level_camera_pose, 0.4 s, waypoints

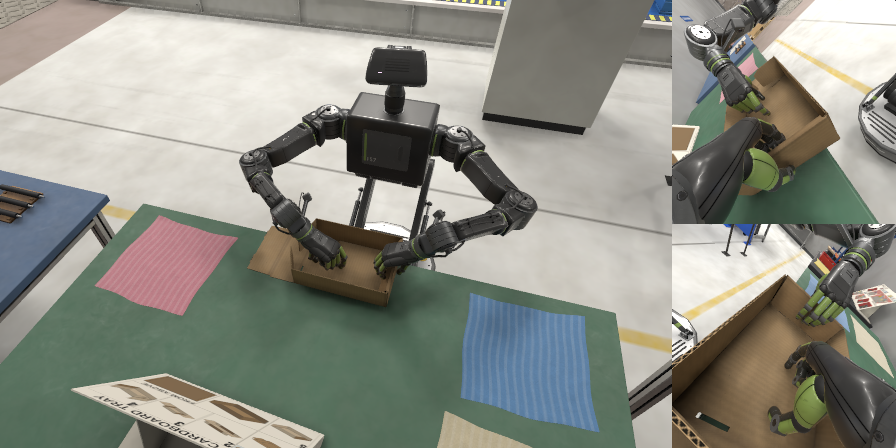R -41 1001 773, 1 100 -1, 95 -1 -31, 41, tips 14 9 119, 15 86 121, 6 44 74, -10 40 66, -22 39 59. L 151 978 729, 0 100 -1, 95 0 -32, 27, tips 16 -34 124, 21 -76 125, 4 -76 125, -13 -74 121, -27 -68 109. Base. Camera 1014, -1 73 68, 100 2 0
R490750443501600499595499469041t500500500i500500500m500500500r500500500l500500500 L538744432500600499595500468027t500500500i500500500m500500500r500500500l500500500 B500500500

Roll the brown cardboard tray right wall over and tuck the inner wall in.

R489754444499600500595501469048t502497500i499507501r500500499 L538745432500600500595500468023t499498499i500501500l500496500
